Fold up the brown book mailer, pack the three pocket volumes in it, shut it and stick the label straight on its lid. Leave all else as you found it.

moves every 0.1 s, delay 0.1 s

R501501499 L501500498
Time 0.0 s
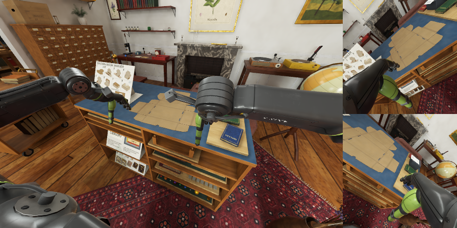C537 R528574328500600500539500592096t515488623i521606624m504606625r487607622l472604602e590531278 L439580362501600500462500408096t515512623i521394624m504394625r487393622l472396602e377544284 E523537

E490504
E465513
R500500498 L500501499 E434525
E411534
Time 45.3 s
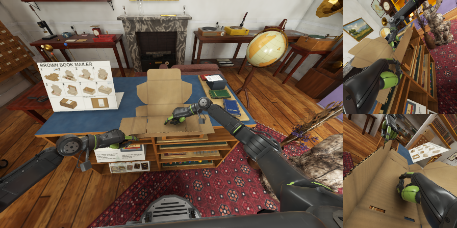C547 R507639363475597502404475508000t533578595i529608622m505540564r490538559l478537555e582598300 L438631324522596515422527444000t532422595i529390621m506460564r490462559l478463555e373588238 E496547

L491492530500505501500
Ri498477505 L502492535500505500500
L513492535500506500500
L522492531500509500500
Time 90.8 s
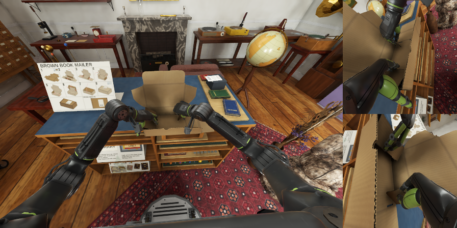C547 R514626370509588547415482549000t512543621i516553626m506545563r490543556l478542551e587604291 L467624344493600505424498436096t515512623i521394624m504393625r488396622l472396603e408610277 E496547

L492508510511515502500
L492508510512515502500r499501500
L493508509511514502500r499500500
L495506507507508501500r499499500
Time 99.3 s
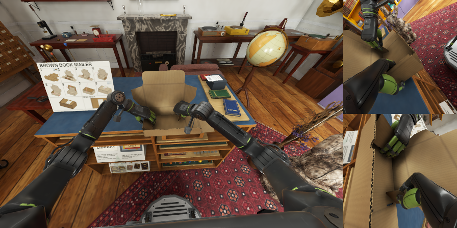C547 R514625369510589545415484549000t512542621i516553626m506545563r490543556l478542551e587604291 L462633358499600507400500495033t516460622i521410626m504414625r489407621l472412609e411599289 E496547

L501499499
Lt502470484l500497499
L501499500
hold
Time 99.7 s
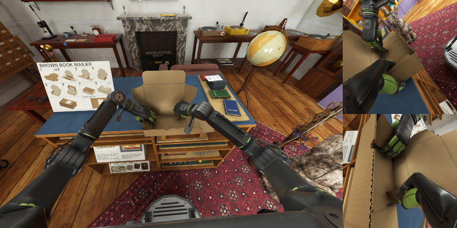C547 R514625369510589545415484549000t512542621i516553626m506545563r490543556l478542551e587604291 L462632358499600507400499495033t516460622i521410626m504414625r489407621l472411609e411599289 E496547

L501499499l500501500
hold
L501499499
L501499499r499506500l499497499
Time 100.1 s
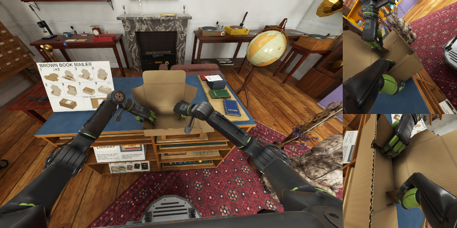C547 R514625369510589545415484549000t512542621i516553626m506545563r490543556l478542551e587604291 L462632358499600507400499495033t516460622i521410626m504414625r489407621l473413610e411599289 E496547

L501498499
hold
hold
L500498500
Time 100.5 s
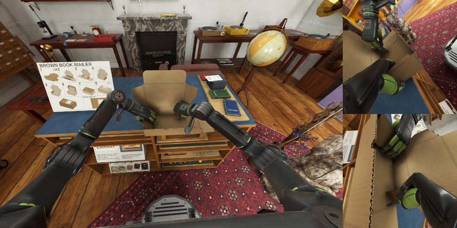C547 R514625369510589545415484549000t512542622i516553626m506545563r490543556l478542551e587604291 L462632358499600507400499495032t516460622i521410626m504414625r488407621l473412609e411599289 E496547

hold
L501499499
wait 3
L500498499
Lt502471485i500521499m500504499r501507500l500499500
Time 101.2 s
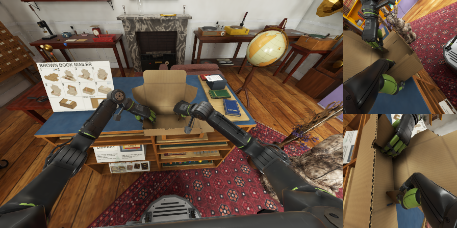C547 R514625369510588546415484549000t512542622i516553626m506545563r490543556l478542551e587604291 L462631358498600507400499495032t516460622i521410626m504414625r488407621l473412609e411598289 E496547

hold
L500498499
L500497499
hold
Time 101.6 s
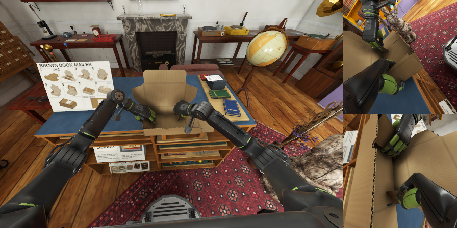C547 R514625369510588546415484549000t512542621i516553626m506545563r490543556l478542551e587604291 L461631358498600507400498495032t516459622i521410626m504414625r488407621l473411609e410598289 E496547

hold
L500498500
hold
hold
hold
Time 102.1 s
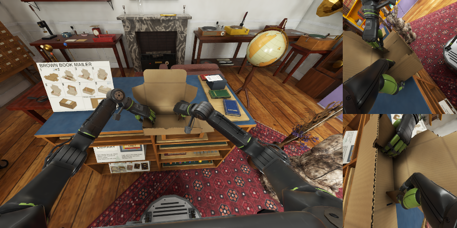C547 R514625369510588546415484549000t512542621i516553626m506545563r490543556l478542551e587604291 L461630358498600507400498495032t515459622i521410626m504414625r488407621l473411609e410598289 E496547

hold
L500498499
hold
L500497499
hold
L500497499
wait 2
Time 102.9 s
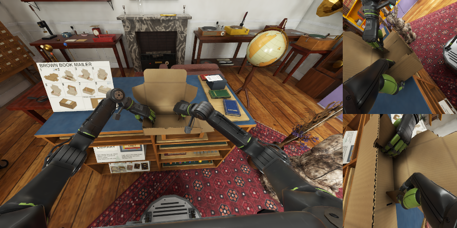C547 R514624369510588546415484549000t512542621i516553626m506545563r490543556l478542551e587604291 L461630358498600507400498495032t515459622i521410626m504413625r488407621l473411609e410598290 E496547

L500498499
Lt502472486r499507500
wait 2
Rt506533481 L500501499
L500504499
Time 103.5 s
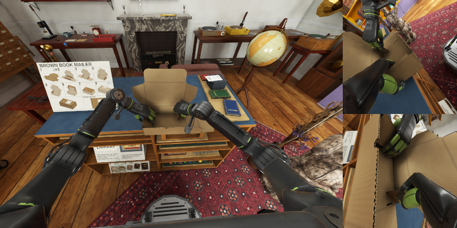C547 R514624369510588546415484549000t512542621i516553626m506545563r490543556l478542551e587604291 L461630358498600507400498495032t515459622i521410626m504413625r487407621l473411609e410598289 E496547

L500505499
L501505499
L501506499
L501506499
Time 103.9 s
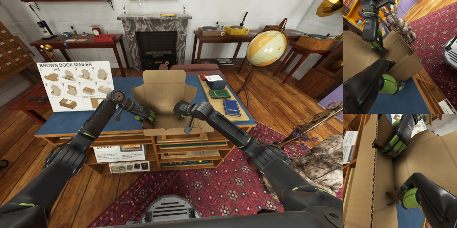C547 R514625369510589545415484549000t512542621i516553626m506545563r490543556l478542551e587604291 L461632358499600507400499495032t515460622i521410626m504414625r487407621l473411609e411599289 E496547

L501504500
Lt503469485i500523499m500506499r501506500l500501500
hold
hold
Lt503469484i500523498l500501500
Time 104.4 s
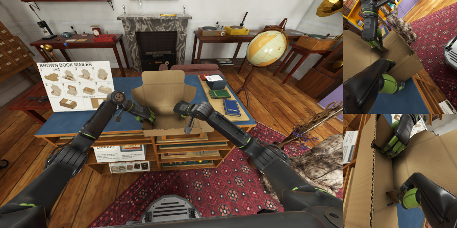C547 R514625369510589545415484549000t512542621i516553626m506545563r490543556l478542551e587604291 L461633358499600507400499495032t515459623i521410626m504414625r488407621l473412609e411599289 E496547

L501500499
hold
L501499499
hold
L501498500
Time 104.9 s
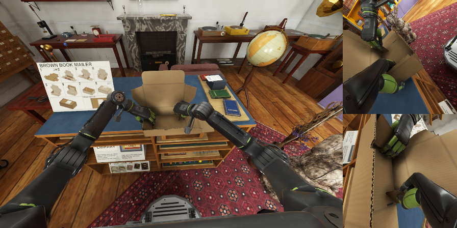C547 R514625369510589545415484549000t512542621i516553626m506545563r490543556l478542551e587604291 L461633358499600506400499495031t515459623i521412625m504415625r488408621l473413609e411599289 E496547

hold
L501498499r500506500l500499500
L501498499
hold
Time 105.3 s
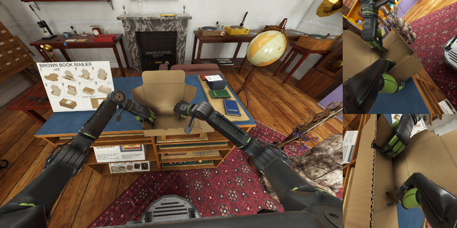C547 R514625369510589545415484549000t512542621i516553626m506545563r490543556l478542551e587604291 L461632358498600507400499495030t515459623i521412625m504415625r488408621l473412609e411599289 E496547

L500498499l500501500
L501498499
L501498499
L501498500
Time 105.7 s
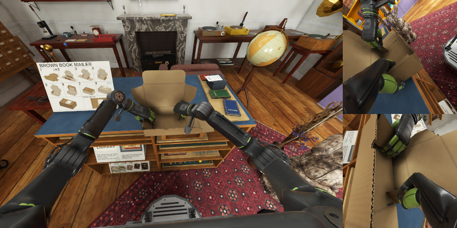C547 R514625369510589545415484549000t512542621i516553626m506545563r490543556l478542551e587604291 L461632358498600507400498495030t515459623i521412625m504415625r488408621l473413609e411599289 E496547

L500498500
L501498499
L501498499
hold
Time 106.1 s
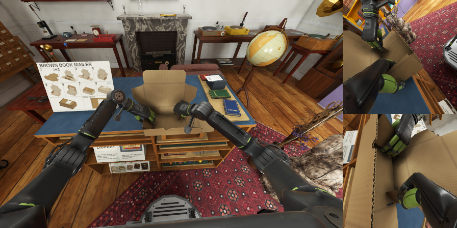C547 R514625369510589545415484550000t512542621i516553626m506545563r490543556l478542551e587604291 L461631358498600507400498495030t515459623i521412625m504414625r488408621l473413609e411598289 E496547

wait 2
L500498499
hold
L500498499
L500498499
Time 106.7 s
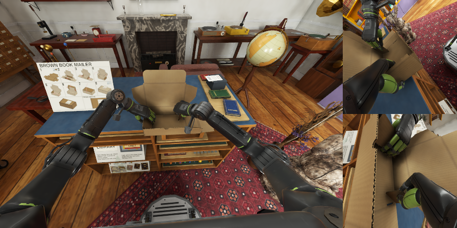C547 R514625369510588546415484550000t512542621i516553626m506545563r490543556l478542551e587604291 L461631358498600507400498495030t515458623i521412625m504414626r488408621l473413609e410598289 E496547

R499505498 L500497499
hold
L500498500m500507498r499506500l499499500
L500498500
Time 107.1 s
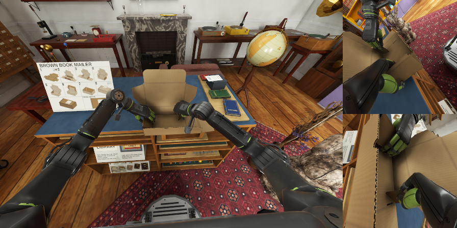C547 R514625369510588546415484549000t512542621i516553626m506545563r490543556l478542551e587604291 L461631358498600507400498495030t515458623i521412625m504414626r488409621l473413609e410598289 E496547

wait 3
L500498499
hold
L500497499
hold
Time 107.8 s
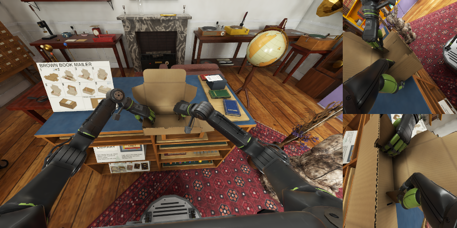C547 R514625369510588546415484549000t511542621i516553626m506545563r490543556l478542551e587604291 L461630358498600507400498495030t515458623i521412625m504414626r487409621l472412609e410598289 E496547

L500497499
hold
hold
L500498500
hold
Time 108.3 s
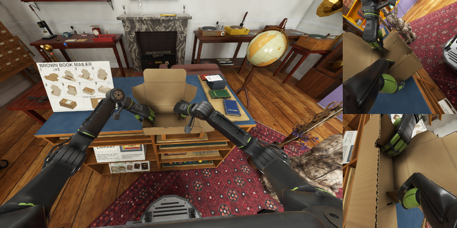C547 R514624369510588546415484549000t511542621i516553626m506545563r490543556l478542551e587604291 L461630358498600507400498495030t515458623i521412625m504414626r487409621l472412609e410598289 E496547

Rt508533480i509460473
hold
Lt502478489i500516499m500506498r501505500l500501500
L502499499t501492497i500505500m500502499r500502500l500501500
L503499499t500501500i500499500m500499500r500499500l500498500
L504500500501501497500t500503500i500497500m500497500r500497500l501499500
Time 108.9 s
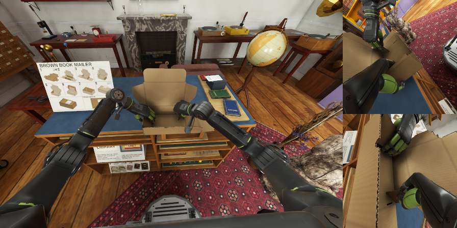C547 R514625369510588546415484549000t512542621i516553626m506545563r490543556l478542551e587604291 L461630358498600507400498495035t516462624i521411625m504413625r488408621l472412609e410598290 E496547

L504501500t499502499i500496500m500495500r500495500l500497499
L504501500t499499499l500499500
L504502500500500498500l499501500
L504502500t500495498m500501500l499503500
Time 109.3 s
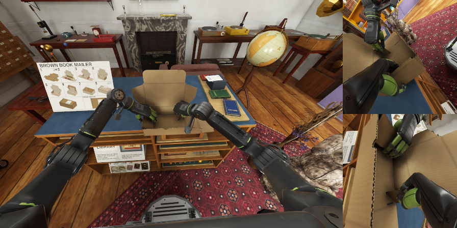C547 R514625369510589545415484549000t512542621i516553626m506545563r490543556l478542551e587604291 L463630359501600508400501496047t515469625i521406625m504408625r488403621l472410609e411598290 E496547

L504502500500501499500t500493498m500504500l499506500
L503500500t500491497m500507500r500503500
L503499500t499489497m500509500r500506500l500505500
L503498499t499487497m500508500r500508500l501504500
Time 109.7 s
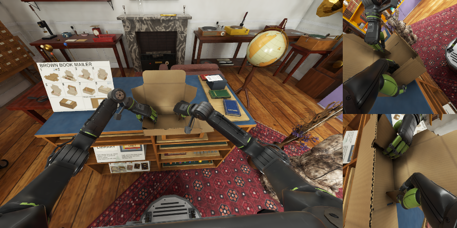C547 R514625369510589545415484550000t512542621i516553626m506545563r490543556l478542551e587604291 L464630359502600507400502497046t516471625i521406625m504413626r488406621l472416609e412598290 E496547

L502497499t499486496i500502500m500508500r500507500l501504501
L502497499t499484495i500505500m500507499r500506500
L502496499t499482495i500508500m500508499r500506500
L502496500t499481495i500509500r500506500
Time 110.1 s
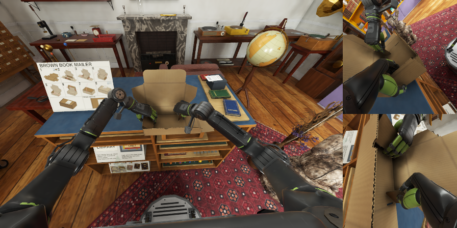C547 R514625369510588546415484550000t512542621i516553626m506545563r490543556l478542551e587604291 L464629359501600507400501497042t516471625i521411625m504416626r487410621l472419610e412598290 E496547

L502496500t499480494i500508500m500508498
L503496500t499479493i500508500m500508498r500505500l500499500
L503495500t499478493i500509500m500508498
Lt499476492i500509500m500509498
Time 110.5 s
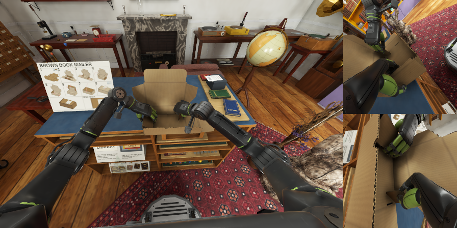C547 R514625370510588546415484550000t512542621i516553626m506545563r490543556l478542551e587604291 L464628359500600507400500497040t515471625i521414625m504417626r487412621l472419610e412598291 E496547

Lt500475492i500510500
Lt500474491m500509497
Lt500473491i499511500
Lt500472490
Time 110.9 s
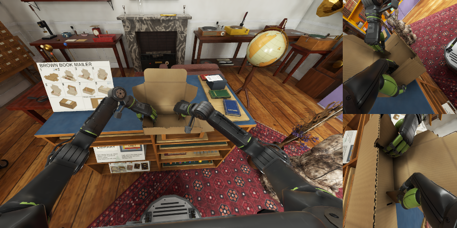C547 R514624370510588546415484550000t512542621i516553626m506545563r490543556l478542551e587604291 L464628359500600507400500497039t515471625i521415626m504418626r487413621l472419610e412597291 E496547

Lt500471490i500512499m501509497
Li500512499r500502500
Li500512499
Li500513499
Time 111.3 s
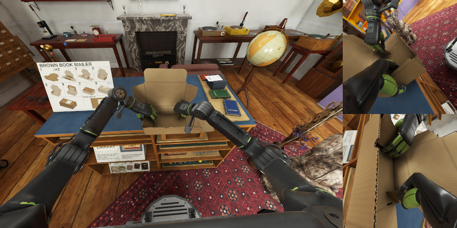C547 R514624370510588546415484550000t512542621i516553626m506545563r490543556l478542551e587603291 L464628359499600507400500497038t515470625i521416626m504418626r487413621l472419610e412597291 E496547

Lm500510496r500501500
Lt500471489i499514498
Lr501500500
Li499514498
Lt500471489i500515498m500510496
Lm500511496
hold
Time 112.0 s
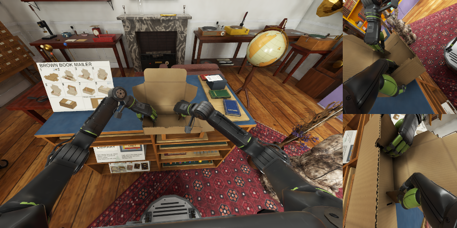C547 R514624370510588546415484550000t511542621i516553626m506545563r490543556l478542551e587603291 L464628359499600507400499497037t514470625i521417625m504419625r488413621l472419610e412597291 E496547

Lt500468488i500518498m500514496r500503500l500502499
L502497500t498492496i500506500m500502497r499490500l500491499
L502499500t497513501i499496503m500491499r499477500l500484497
L502501500t497520501i499493503m501487499r500479500
L500504500t498523500i499492501m501486499r500494499l500492497
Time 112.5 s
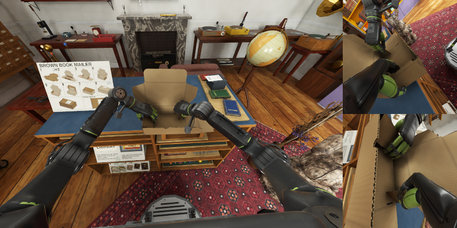C547 R514625369510589545415484549000t512542621i517552626m506545563r490543556l478542551e587604291 L465628359501600508400501497057t512483626i521411628m504410625r487393622l472405607e412598291 E496547

L498506499t501520499i500491499m500491500r500506500
L498506499t503514499i500491498r500508500
L498506500t503508499i501493498m500499501
L499506500i501496499
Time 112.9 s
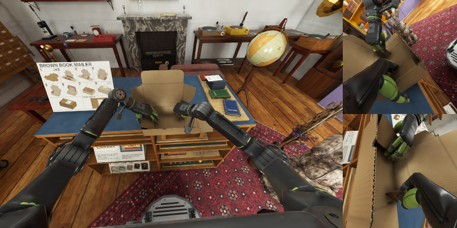C547 R514625369510589545414484549000t512542621i517552626m506545563r490543556l478542551e587604291 L464630359502600508400502497087t514503625i521400626m504401625r487400621l472402605e412598291 E496547

L499505499i500497499r500501500
hold
Li500501500
L498500500
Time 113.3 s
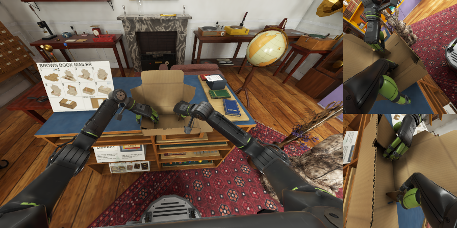C547 R514625369510589545414484549000t512542621i517552626m506545563r490543556l478542551e587604291 L464631359502600507400502497089t515504624i521399626m504402625r487401621l472401605e412599290 E496547

hold
L498500499i501498498
Li501496498
L499501499i501496497
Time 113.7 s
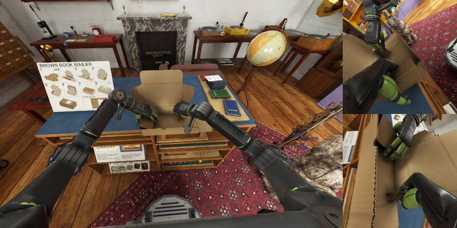C547 R514625369510589545414484549000t511542621i517552626m506545563r490543556l478542551e587604291 L464631359502600508400502497088t515504624i521400626m504402625r487401621l472401605e412598290 E496547

Li501496497
L499501499i500497497
L499500499i500500499
Rt510533480i509461474 L499500499i499504501
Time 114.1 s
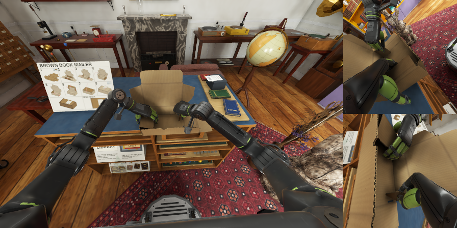C547 R514625369510589545414484549000t511542621i517552626m506545563r490543556l478542551e587604291 L464631359502600508400502497090t515504624i521397623m504402625r487401621l472401605e412598290 E496547

L499499499i500505502
L500497499
L500496499
L500495500
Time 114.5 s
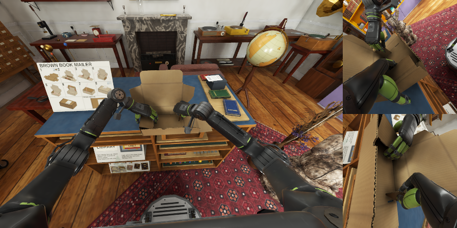C547 R514625369510589545414484549000t512542621i517552626m506545563r490543556l478542551e587604291 L464629359502600508400502497088t515504624i521401625m504402625r487401621l472401605e412598290 E496547

L500495500
L500495499i499502501
L500496499
L500496499
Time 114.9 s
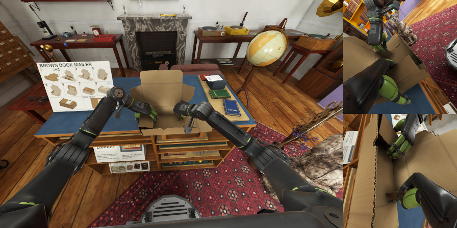C547 R514625369510589545414484549000t512542621i517552626m506545563r490543556l478542551e587604291 L464627359502600508400502497087t515504624i521401625m504402625r487401621l472401605e412597291 E496547

L501497499
hold
Li500499500
hold
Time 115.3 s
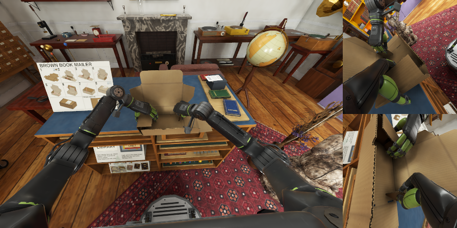C547 R514625369510589545414484549000t512542621i517552626m506545563r490543556l478542551e587604291 L464626359502600508400502497088t515505624i521401626m504402625r487401621l472401605e412597291 E496547

hold
hold
hold
L500500498t501500501
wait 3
L498485496m500501500r500504500
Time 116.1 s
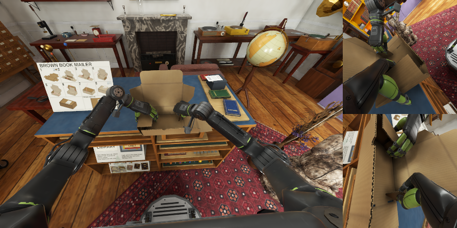C547 R514625369510589545414484549000t512542621i517552626m506545563r490543556l478542551e587604291 L464626359502600507400502497090t515507625i521401626m504402625r487401621l472401605e411597291 E496547

L495469494t501500500i500498500m500499500r500501500l500499499
L493460493t500504499i500495499m500495500r500495500l500496498
L492462493t500506498i501494498m500492500r500493500l500494497
L488466492501497499500r500493500
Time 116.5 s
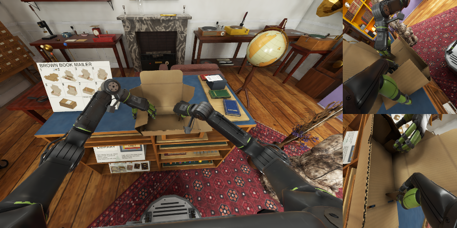C547 R514625369510589545414484549000t512542621i517552626m506545563r490543556l478542551e587604291 L462613357502600508400502497095t516508624i521398625m504399625r487399622l472400604e408592292 E496547

L485472489503493496500r500495500
L481484487504489494500
L479495487505486492500m500499500
L479502487505484491500
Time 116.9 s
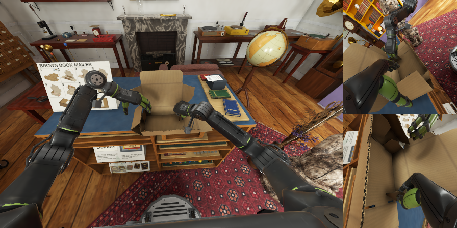C547 R514625369510589545414484549000t512542621i517552626m506545563r490543556l478542551e587604291 L455603353507599513402509485096t516512623i521395624m504394625r487393622l472396603e399594284 E496547

L479503487505484491500
L480503487506484491500
L480503487506484491500
L480504487506484491500
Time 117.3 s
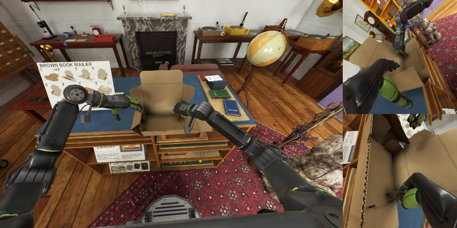C547 R514625369510589545414484549000t512542621i517552626m506545563r490543556l478542551e587604291 L446603348516596524410525463096t516512623i521395624m504394625r487393622l472396603e391601268 E496547

L480504487505484491500
L481504487505484491500
L481503487506485492500
L481504487506485492500
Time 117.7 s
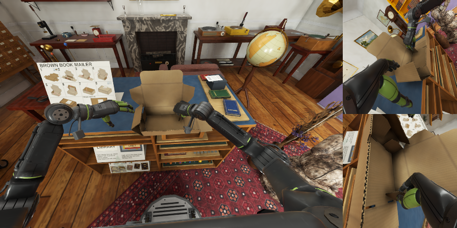C547 R514625369510589545414484549000t512542621i517552626m506545563r490543556l478542551e587604291 L437604343522590537426540446096t516512623i521395624m504394625r487393622l472396603e388606250 E496547

Rt510534479i509461475 L481504487506484491500
L481504488506484491500
L482503488505484491500
L482504487505484491500e520517468
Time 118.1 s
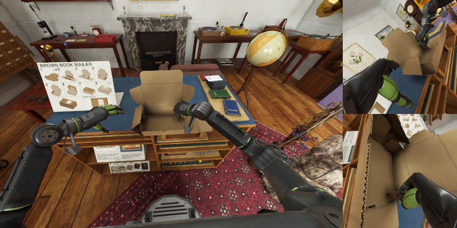C547 R514625369510589545414484549000t512543621i516552626m506545563r490543556l478542551e587604291 L429605339523584550446554435096t516512623i521395624m504394625r487393622l472396603e391612233 E496547

L483506487506484492500
L485509486506484492500
L489513485507484493500
L497522483508484494500
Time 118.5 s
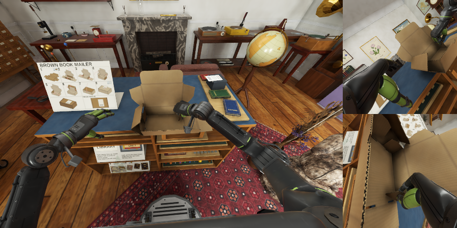C547 R514625369510589545414484549000t512542621i516552626m506545563r490543556l478542551e587604291 L421607334520576562471565430096t516512623i521395624m504394625r487393622l472396603e404619218 E496547

L505531480508484495500
L514539479508485497500
L520544479508486498500
L522547479508487499500
